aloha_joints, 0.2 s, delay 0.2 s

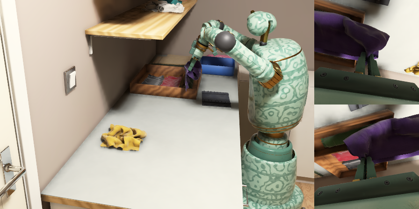R joints 128 27 -87 111 128 -114 122, 513 -73 200, 40 0 -92, 0 100 0, 4. L joints 144 27 -105 112 128 -92 110, 511 77 198, 39 -1 -92, 0 100 -1, 8. Torso joints 193. Base. Camera 392 1875 740, 15 -91 -39, -98 -17 3
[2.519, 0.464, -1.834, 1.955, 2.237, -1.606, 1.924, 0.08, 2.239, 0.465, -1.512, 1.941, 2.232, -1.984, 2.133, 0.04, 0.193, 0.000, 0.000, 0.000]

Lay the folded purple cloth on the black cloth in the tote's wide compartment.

[2.520, 0.467, -1.834, 1.957, 2.237, -1.606, 1.924, 0.06, 2.240, 0.463, -1.513, 1.940, 2.233, -1.985, 2.134, 0.03, 0.193, 0.000, -0.072, 0.000]
